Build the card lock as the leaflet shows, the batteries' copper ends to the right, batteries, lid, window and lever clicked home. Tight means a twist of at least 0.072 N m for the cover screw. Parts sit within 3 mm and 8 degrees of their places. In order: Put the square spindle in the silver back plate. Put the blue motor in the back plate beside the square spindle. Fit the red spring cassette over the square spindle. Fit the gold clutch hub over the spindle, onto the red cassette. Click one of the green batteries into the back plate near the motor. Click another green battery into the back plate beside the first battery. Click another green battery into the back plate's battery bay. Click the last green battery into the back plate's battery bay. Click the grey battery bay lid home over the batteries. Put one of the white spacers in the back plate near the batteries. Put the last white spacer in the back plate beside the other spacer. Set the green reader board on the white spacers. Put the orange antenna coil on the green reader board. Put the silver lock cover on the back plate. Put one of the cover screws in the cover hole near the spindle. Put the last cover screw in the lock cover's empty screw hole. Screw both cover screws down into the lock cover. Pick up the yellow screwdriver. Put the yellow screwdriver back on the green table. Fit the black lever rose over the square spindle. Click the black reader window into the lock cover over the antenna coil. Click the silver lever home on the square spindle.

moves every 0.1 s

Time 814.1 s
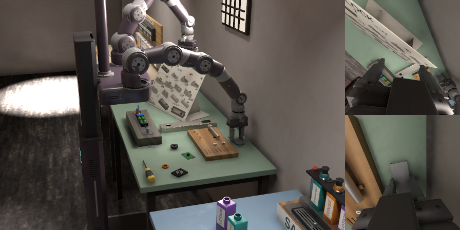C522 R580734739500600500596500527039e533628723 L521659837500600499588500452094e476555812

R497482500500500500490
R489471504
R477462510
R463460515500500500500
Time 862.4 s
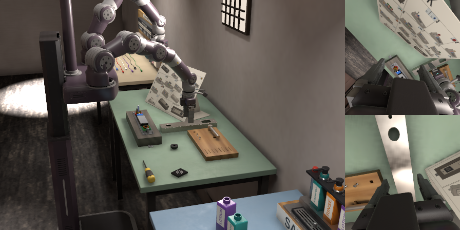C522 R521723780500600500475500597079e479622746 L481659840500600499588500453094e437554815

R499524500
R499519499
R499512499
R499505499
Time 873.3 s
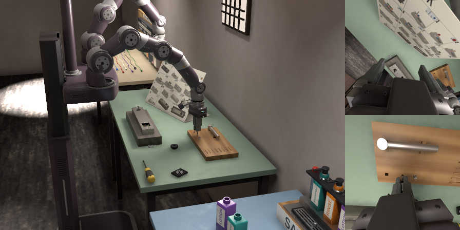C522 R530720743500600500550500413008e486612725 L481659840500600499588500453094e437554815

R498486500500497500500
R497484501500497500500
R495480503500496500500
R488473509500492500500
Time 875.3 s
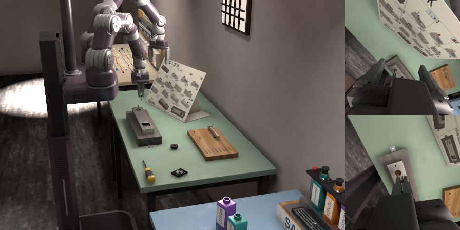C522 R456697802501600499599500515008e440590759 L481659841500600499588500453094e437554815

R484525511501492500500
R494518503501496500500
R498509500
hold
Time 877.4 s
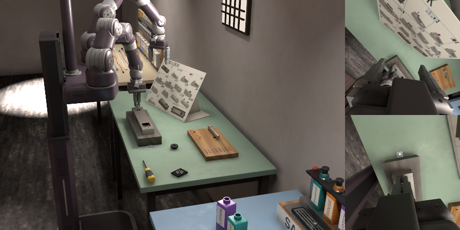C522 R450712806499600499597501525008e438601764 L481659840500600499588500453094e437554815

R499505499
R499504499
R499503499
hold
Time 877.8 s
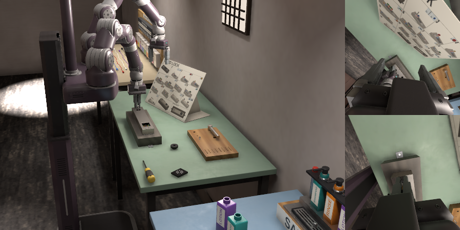C522 R450715806499600500597501525008e439603765 L481659841500600499588500453094e437554815

hold
R498500498500500500510
R498500498500500500509
hold
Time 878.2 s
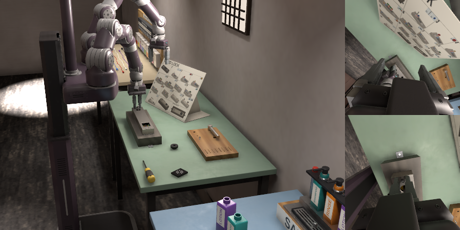C522 R450715806500600499597501525017e438603765 L481659840500600499588500453094e437554815

hold
R500497499
R501488499501501500500
R503477497501503500500e501484492
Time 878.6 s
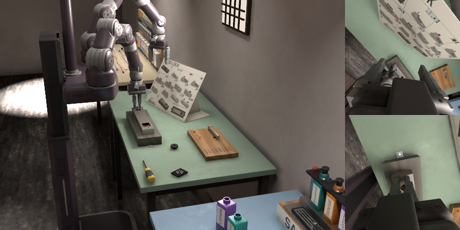C522 R450713806499600500597501525017e439601764 L481659841500600499588500453094e437554815

R513469487500508500500e506477483
R526468476500514500509e513473479 Le501501501
R539477466500518500500
R546487459499521500500
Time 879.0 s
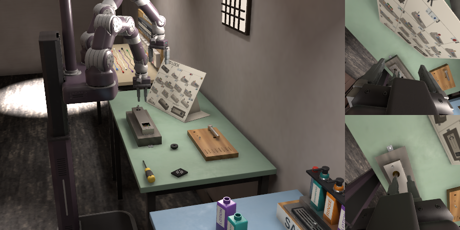C522 R457702800499600501599500511026e444591756 L481659840500600499588500453094e437554815

R549494457499523500500
R550498457499524500500
R550500456499525499500
R550500455499526499500
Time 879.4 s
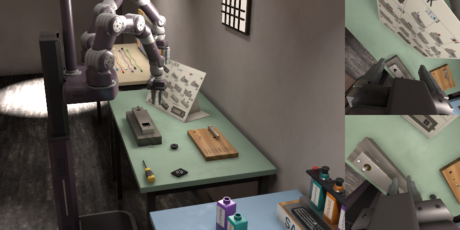C522 R481700780499600501596501473026e456588746 L481659840500600499588500453094e437554815

R550500455499527499500
R550500455499528499500
R550500455499528499500
R550500456499527499500
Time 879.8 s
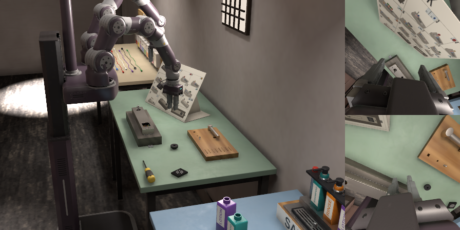C522 R499701765499600501581501442026e468589736 L481659840500600499588500453094e437554815

R550501456499526499500
R550502456500525499500
R549506456500524499500
R546513458499523499500
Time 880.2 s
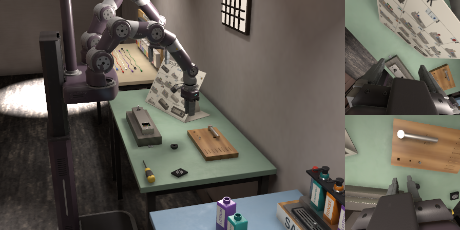C522 R521701747499600501554501416026e480594726 L481659840500600499588500453094e437554815

R538525465499520499500
R528534474499516499500
R516533485500512499500
R506525493500508499500
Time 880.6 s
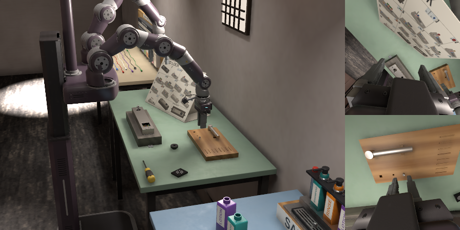C522 R536714734499600500529501404026e488608720 L481659840500600499588500453094e437554815

R501513498
R499504499
hold
hold
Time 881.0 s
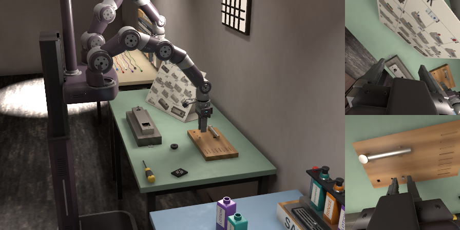C522 R536717734500600500526500403026e489612720 L481659840500600499588500453094e437554815

R494505498
R490512498
R490517498
R493518498
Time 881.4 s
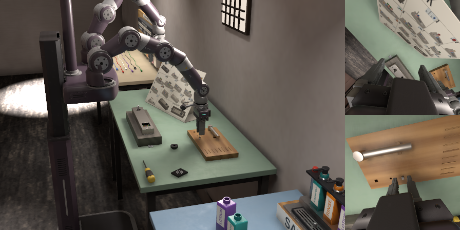C522 R534722733500600500526500403026e489614720 L481659840500600499588500453094e437554815

R496516499
R499510500
R499505500
R499501499
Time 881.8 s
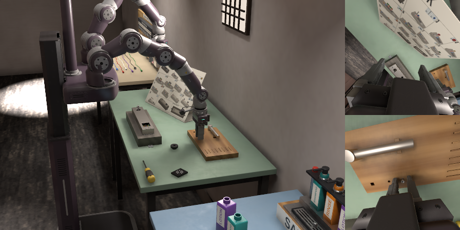C522 R533727733500600500526500403026e489618720 L481659840500600499588500453094e437554815

hold
hold
R499499500500500500474
hold
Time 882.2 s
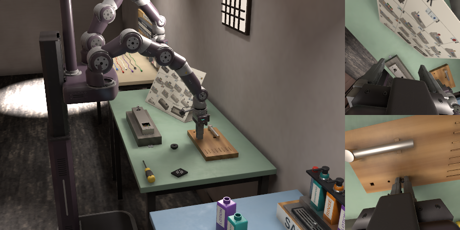C522 R533727733500600500526500403011e489618720 L481659840500600499588500453094e437554815

hold
hold
R499498499 L499501498500500500460
R499494499 L497508493500501500460
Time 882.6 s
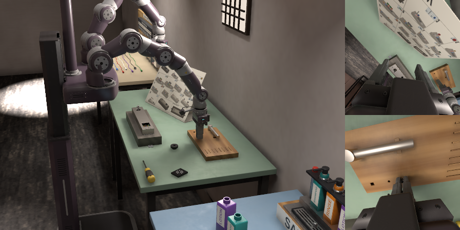C522 R533727733500600500526500403008e489618720 L481660840500600499588500452058e437554815

R499490499 L495518485500503500460
R499488499 L492532475500506500465
R499487500 L490543468500508500500
R499487500 L490549463500510500500
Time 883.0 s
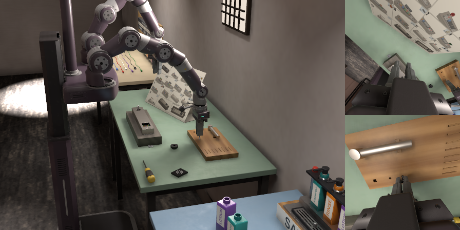C522 R533723733500600500526500403008e488614720 L479672831500600500584500446019e442558814

R499486500 L490550462501511499500
R497487500 L489549464500510499500
R494487501 L490546469500509499500
R489487503 L493536479500506499500
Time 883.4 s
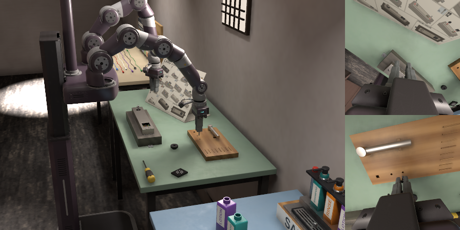C522 R532717733500600500526500403008e487608720 L475693816500600500575501434019e454570809

R484486504 L496525488500504499500
R472484508e483480504 L498513495
R460481511e477474507 Le502505500
R450478514
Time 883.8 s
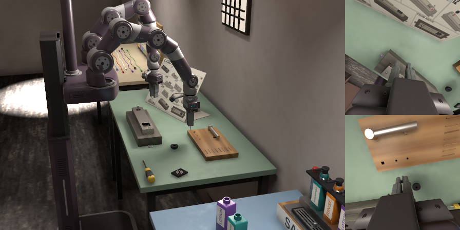C522 R518710737501600500525500403008e480599722 L475701813500600500573500432019e458575808

R445478515
R446479515
R452482513 L499500500
R463486510
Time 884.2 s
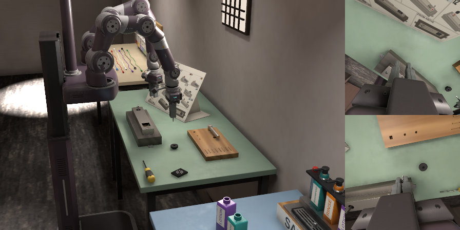C522 R499703742501600500526499403008e467586725 L475701813500600500573500432019e458575808

R475491506
R487495503
hold
hold
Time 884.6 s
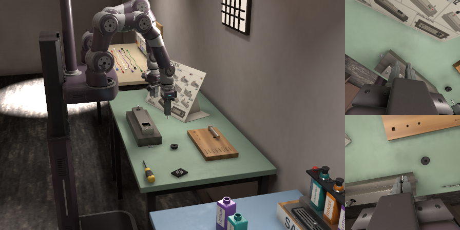C522 R493700744500600500526500403008e463582726 L475701813500600500573500432019e458576808

hold
hold
B499500500
B490500500
B475499500
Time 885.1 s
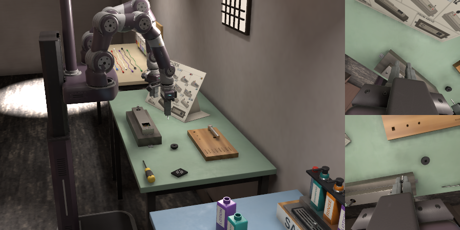C522 R493700744500600500526500403008e462582726 L474701813500600500573500432019e457575808

L496498499500500500500 B461499499
B453499499
B452499499
B461499500
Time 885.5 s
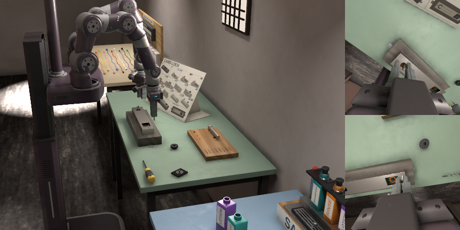C522 R473700738500600500525500403008e444582721 L455700807500600500573500432019e439575803

B478499500
L507502501
hold
hold
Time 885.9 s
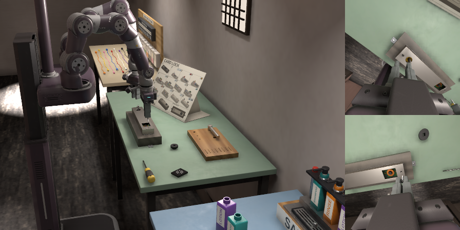C522 R468700736500600500525500403008e440583719 L450700806500600500573500432019e434576801

hold
hold
hold
hold
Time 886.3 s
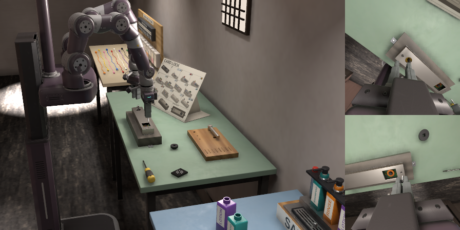C522 R468700737500600500525500403008e439582719 L450700806500600500573500432019e434575801

hold
R501500500
hold
R498499499
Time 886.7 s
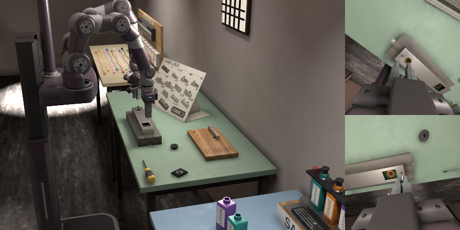C522 R469700737500600500525500403008e440583719 L451701806500600500573500432019e434575801

R497501500 L497501499
R497503501 L497504499
R497505501 L497505500
R498505501 L498505500
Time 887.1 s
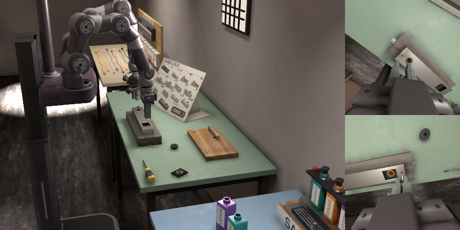C522 R468702737500600500525500403008e440584720 L450702806500600500573500432019e435577801

R498505501 L498504500
R497505500 L498504499
R497505499 L498505499
R499505499 L499505499
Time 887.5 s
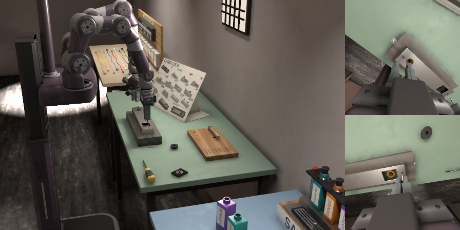C522 R467704737500600500525500403008e440585721 L450705806500600500573500432019e436579802

R500505500 L499505500
R500505500 L499505500
hold
hold
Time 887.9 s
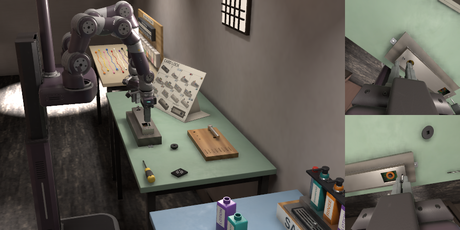C522 R468706738500600500525500403008e441587721 L450707806500600500573500432019e437581802

hold
hold
hold
R499502500502500500500
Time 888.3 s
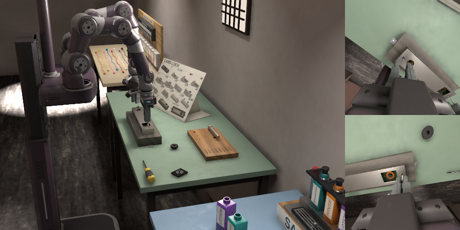C522 R468706737500600500525500403008e441587721 L449707806500600500573500432019e437581802

R499504500503500500500
R499504499
R499504499502500500500
R499504500
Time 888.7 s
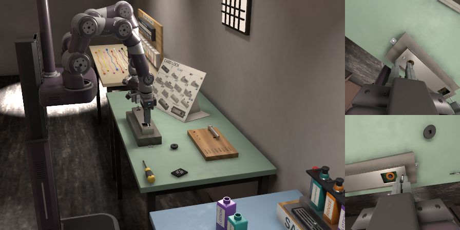C522 R468708738500600503525503403008e442588720 L450707806500600500573500432019e437581802

R499503500
R499502500
R499502499
R499503499
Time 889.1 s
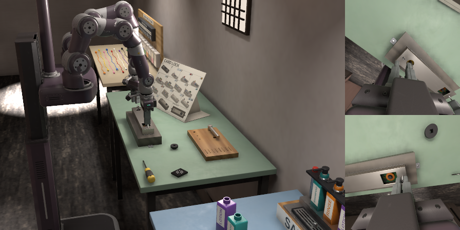C522 R468710738499600504525504403008e442590720 L450707806500600500573500432019e437581802

R499504499
R499505500
R499505500
R499505499
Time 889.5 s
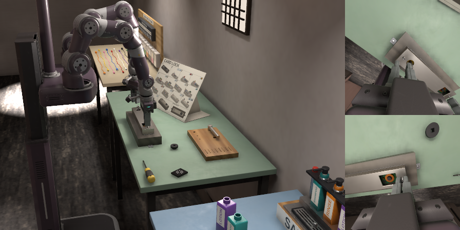C522 R468712738499600504525504403008e443591721 L450707806500600500573500432019e437581802

R499505499
R499505500
R499504500
R500503499
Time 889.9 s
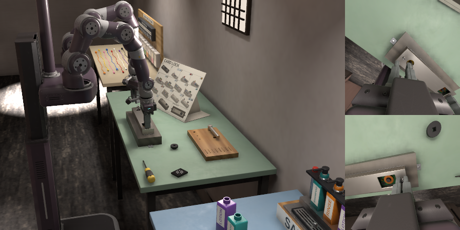C522 R468714738499600504525504403008e444593721 L450707806500600500573500432019e437581802

R500502499
R499501500
R499501500500500500500
hold
